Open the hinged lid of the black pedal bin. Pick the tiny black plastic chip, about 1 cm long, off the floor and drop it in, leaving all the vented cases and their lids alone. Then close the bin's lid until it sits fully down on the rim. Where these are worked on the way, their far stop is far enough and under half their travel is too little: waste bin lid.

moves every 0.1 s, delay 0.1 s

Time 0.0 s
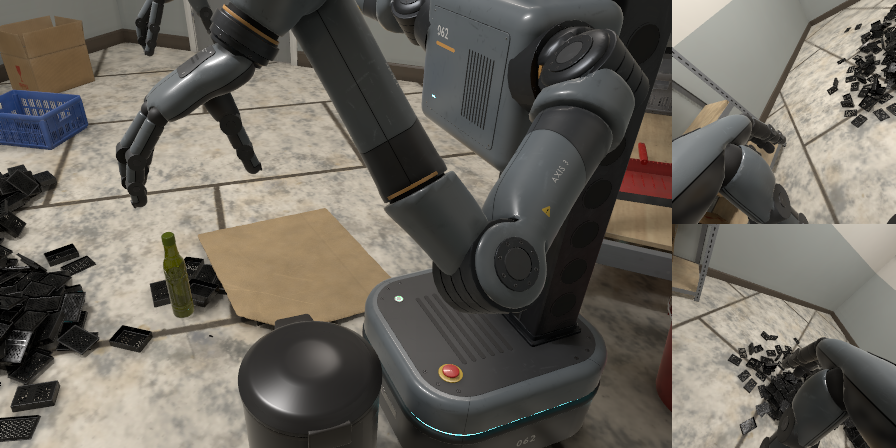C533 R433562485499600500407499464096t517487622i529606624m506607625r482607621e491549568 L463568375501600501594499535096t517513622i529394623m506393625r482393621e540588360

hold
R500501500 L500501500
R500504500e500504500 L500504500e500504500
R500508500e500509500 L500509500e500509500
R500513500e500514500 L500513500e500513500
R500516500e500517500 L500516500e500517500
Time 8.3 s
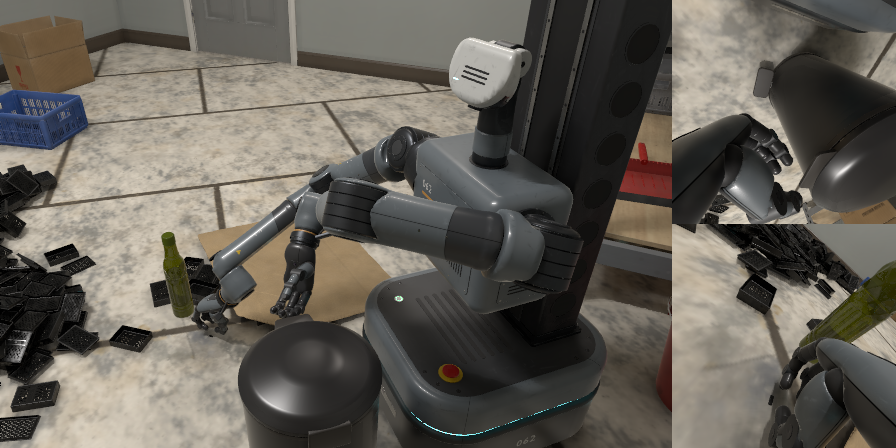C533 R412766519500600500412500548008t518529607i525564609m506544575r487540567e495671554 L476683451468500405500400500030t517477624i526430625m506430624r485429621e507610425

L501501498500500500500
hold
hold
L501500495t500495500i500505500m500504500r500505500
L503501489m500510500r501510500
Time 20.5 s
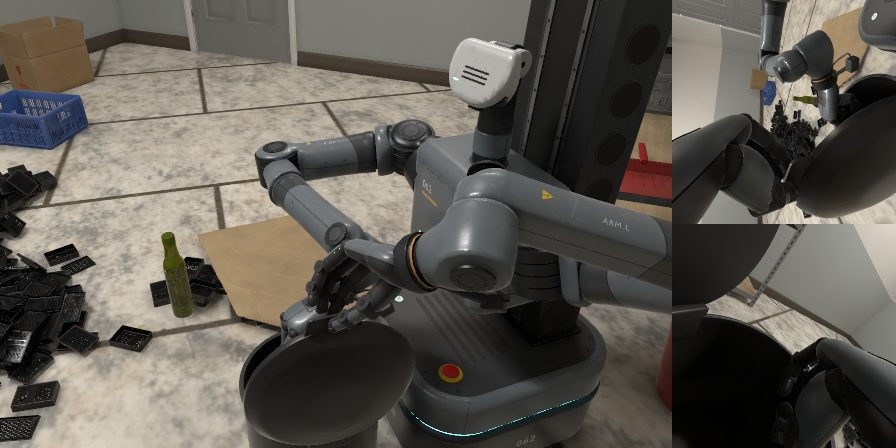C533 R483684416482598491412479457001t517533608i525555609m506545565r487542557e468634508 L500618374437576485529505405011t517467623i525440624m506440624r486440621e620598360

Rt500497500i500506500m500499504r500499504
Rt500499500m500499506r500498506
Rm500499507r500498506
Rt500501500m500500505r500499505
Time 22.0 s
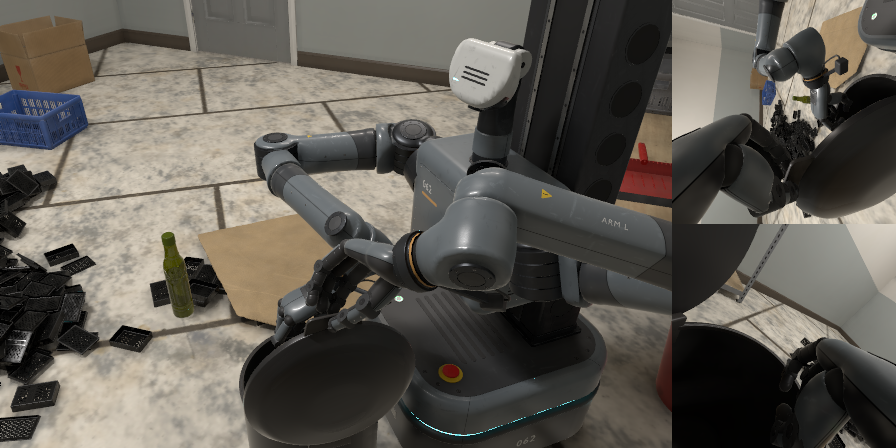C533 R480674421480598493407479469005t517531608i525562609m506544575r487540567e467622511 L499618376438577483530503405011t517467623i525440624m506440624r486440621e619598360

R471475539500513499500e502484539 L491501528488500496500
R470481542500511500500 L489504535486500494500
R469485542501510500500 L488506540484500494500
R469487542501509500500 L487509542483500495500
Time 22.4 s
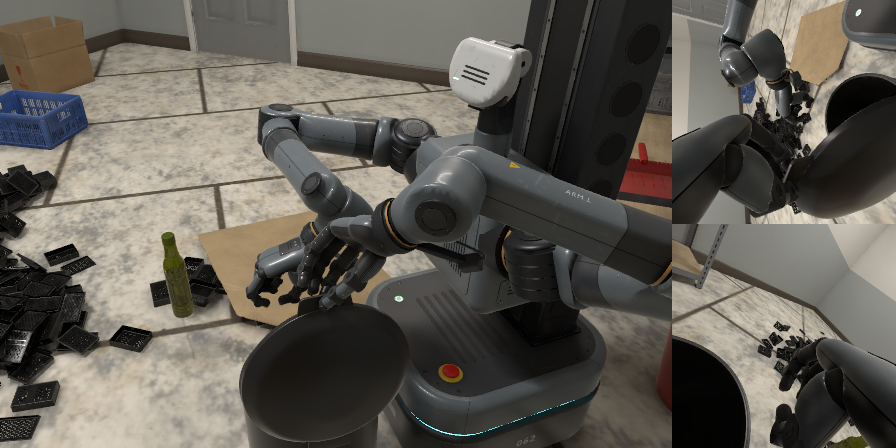C533 R469665436480598496403480485005t517531608i525562609m506544575r487540567e468617524 L496618387443577471529486405011t517467623i525439624m506440624r486440621e610597354

R469489543501508500500 L487511541483499495500e418516474
R468490544501508500500 L487514540483499495500
R468491544500508500500 L487517540483500495500
R469492544500507500500 L488520538483500495500
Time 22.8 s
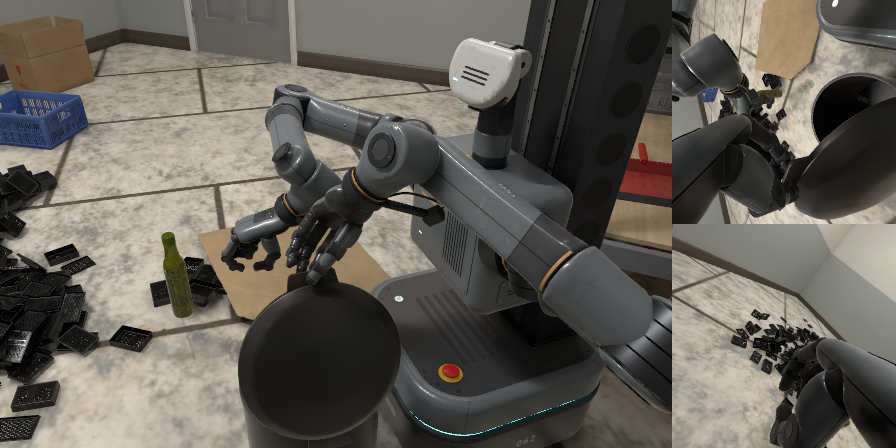C533 R453659457480598500402480499005t517531608i525562609m506544575r487540567e477612549 L490624406451571449526457414011t517467623i525439624m506440624r486440621e567603344

R469493544500506500500 L488522537483500494500
R468494544500506500500 L489525536483500494500
R468495544500506500500 L490529534482500495500
R468495544500506500500 L491531531482500495500e449494540
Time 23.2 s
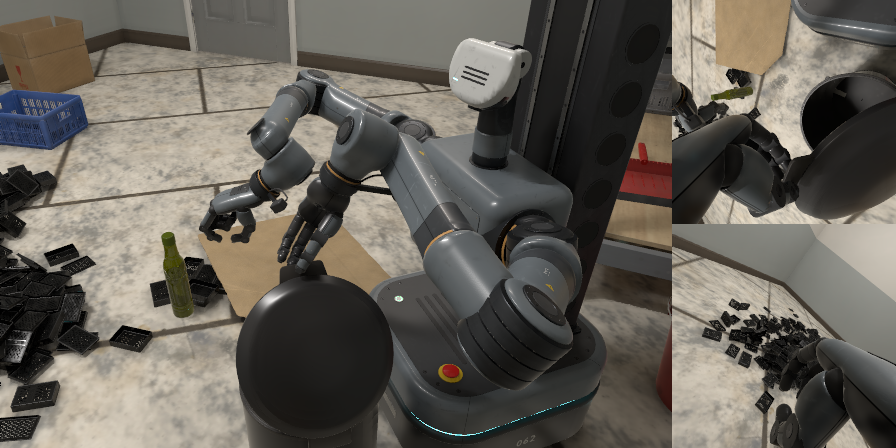C533 R439657476480598501402480508005t517531608i525562609m506544575r487540567e489609564 L485634421457559432522434429011t517467623i525439624m506440624r486440621e537602357

R468495544500505500500 L492533529483500494500e458488544
R468496545501505500500 L492535527484500494500e467482547
R470497544500505500500 L493537525484500494500e472482550
R474497538500504500500 L493538522483500494500e474489552
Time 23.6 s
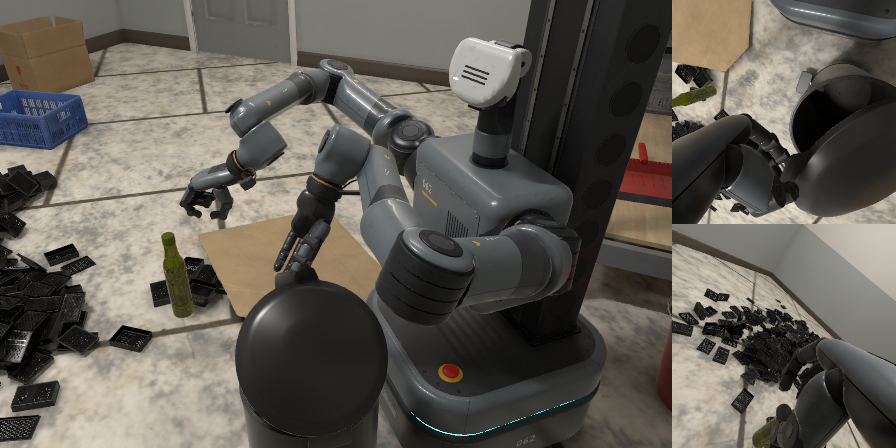C533 R425655496481598504403481515005t517531608i525562609m506544575r487540567e499607572 L481648432462542418516415449011t517467623i525439624m506439624r486440621e521595378

R478497531500504500500 L494539519483499494500e477494554
R484499522 L495541516484499494500e481499554
R489499515500502501500 L496541514485500495500m500501500e485503554
R495499507 L497537510486500495500e488510545
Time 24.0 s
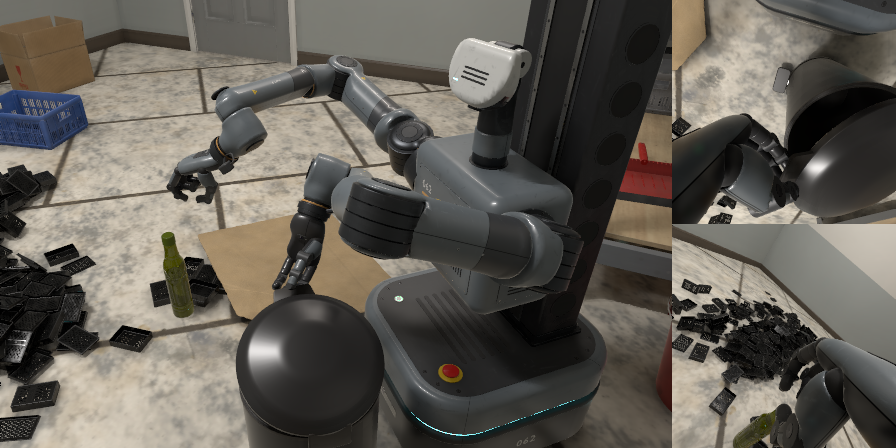C533 R417654508482598504404481520005t517531608i525562609m506544575r487540567e503606574 L479665440467522408509404474011t517467623i525439624m506439624r486440621e512595402

L498530506489500496500e490516533
R500500500 L499523504492500497500m500501500
L499517503494501498500
L500513502496501498500
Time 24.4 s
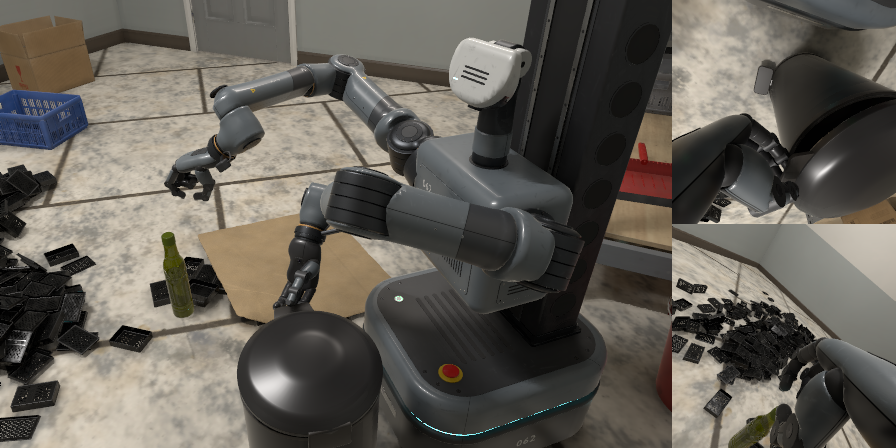C533 R416654509481598504404480521005t517531608i525562609m506544575r487540567e503606574 L478677443468508406503401490011t517467623i525439624m506440625r486440621e508601414

L500510501497500499500
L500508500497500499500
L500507500497500499500
L500505500
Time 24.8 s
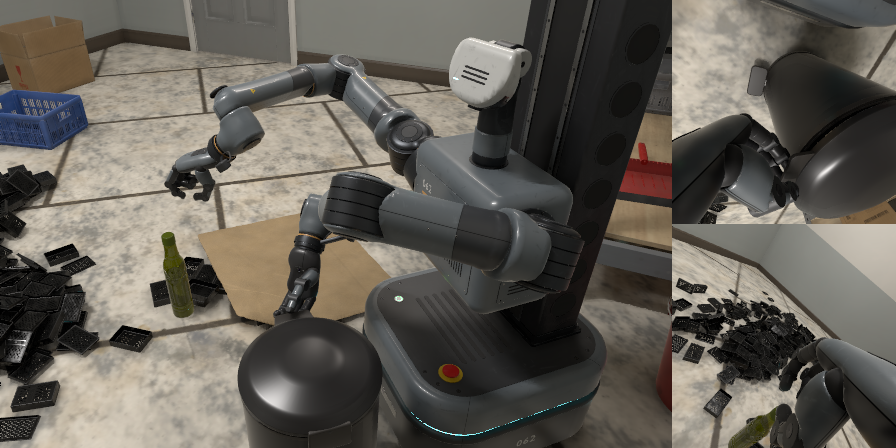C533 R416654509481598504404480521005t517531608i525562609m506544575r487540567e503606574 L478681443468504406501400495011t517467623i525439624m506439625r486440621e507605417

L500504500498500500500
L500504500
L500504500499500499500m500502499
L500504500499500499500
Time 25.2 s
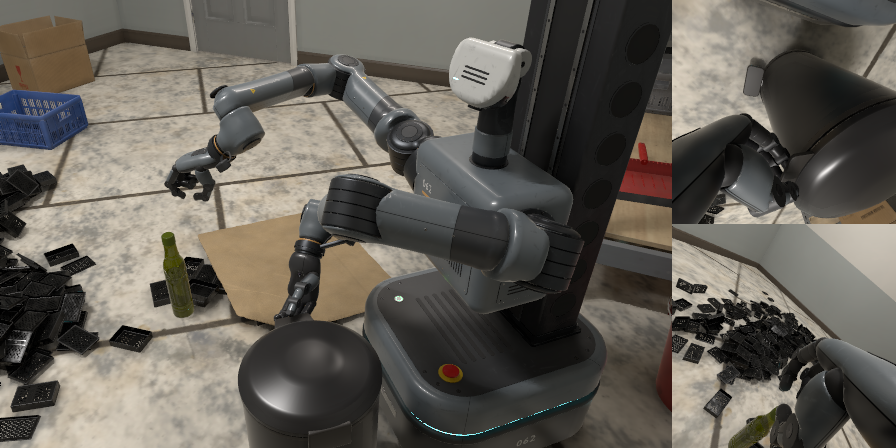C533 R416654509481598504404480521005t517531608i525562609m506544575r487540567e503606574 L478683443468502405501400498011t517467623i525439624m506439625r486440621e507606418

L500504500498500500500
Lm500499500
hold
L500500500
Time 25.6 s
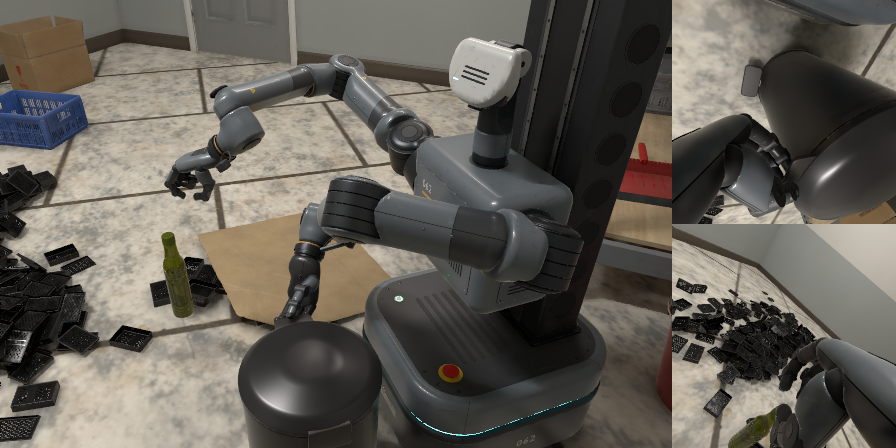C533 R416654509481598504404480521005t517531608i525562609m506544575r487540567e503606574 L478684443468500405500400500011t517467623i525439624m506440624r486440621e507607420

hold
L500500502t500504500i500497500m500496500r500496500
L500500509t500509500i501491500m500491500r499490500
L499498518501500500500t500514500i501486500m500486500
L498491529504500501500t500514500i501486500m500486500r499487500
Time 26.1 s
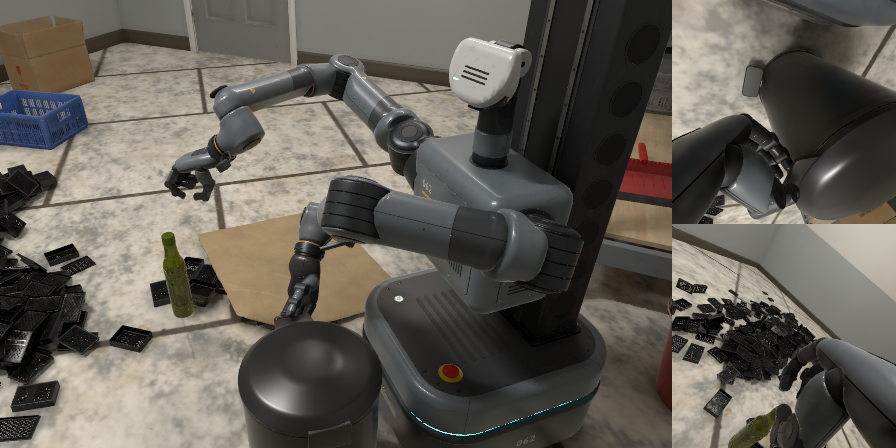C533 R416654509481598504404480521005t517531608i525562609m506544575r487540567e503606574 L478684446468500405500400500022t517472623i525434624m506434624r486434621e507608422

L498482537508500502500r499490500
L498470533512501504500e505483505
L498462524514501505500e508469496
L499464513512501504500e509467492
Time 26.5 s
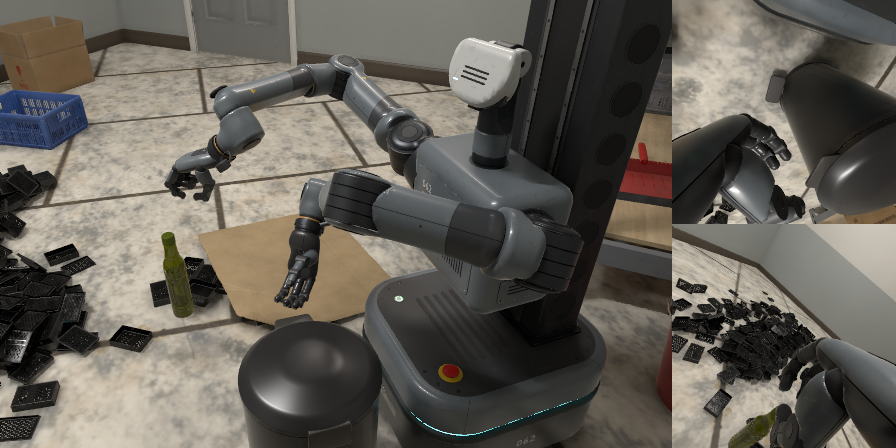C533 R416654509481598504404480521005t517531608i525562609m506544575r487540567e503606574 L477675460467512406505401486045t517484623i526422624m506422624r485422621e509602425

L500472506509500503500e507475490
L500484501
L500494500501500500500
hold
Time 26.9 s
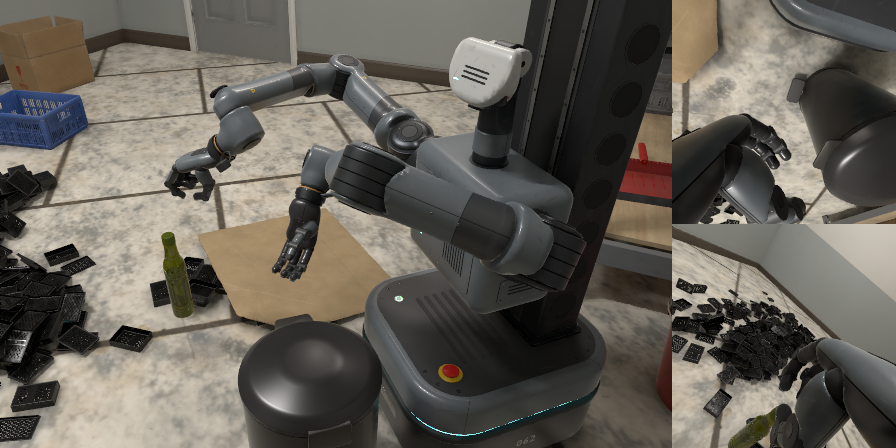C533 R416654509481598504404480521005t517531608i525562609m506544575r487540567e503606574 L477665462466521408508403475046t517484623i526422624m506422624r485422621e511595422

hold
hold
hold
hold
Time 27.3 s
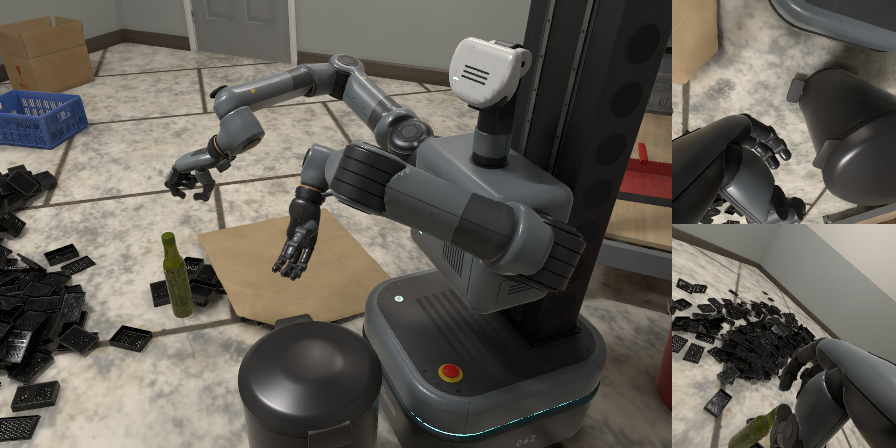C533 R416654509481598504404480521005t517531608i525562609m506544575r487540567e503606574 L477665462466521408508403475046t517484623i526422624m506422624r485422621e511595422

hold
hold
hold
hold
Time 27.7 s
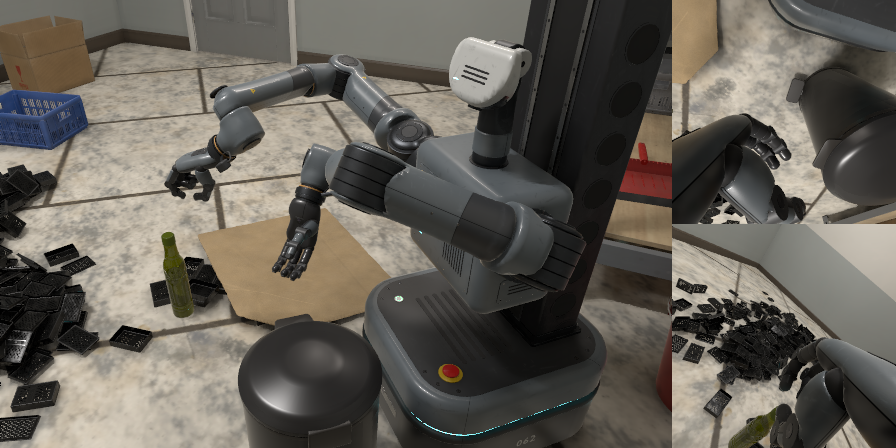C533 R416654509481598504404480521005t517531608i525562609m506544575r487540567e503606574 L477665462466521408508403475046t517484623i526422624m506422624r485422621e511595422

done
